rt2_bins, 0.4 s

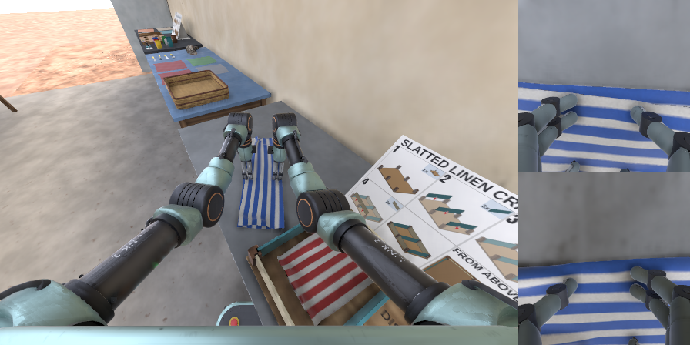R 643 -77 18, -2 4 -100, -100 2 2, 62, tips 0 -40 146, 12 39 146, -12 39 147. L 645 41 18, -3 -9 -100, 100 -1 -3, 62, tips 0 40 145, 12 -39 146, -12 -39 147. Base. Head 0 48. Camera 130 0 578, 67 0 -74, 0 -100 0

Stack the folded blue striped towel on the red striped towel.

0 128 128 128 128 129 126 140 128 131 128 128 125 128 128 125 128 128 128 128 128 128 128 140 128 125 129 128 132 129 128 132 128 128 128 128 128 128
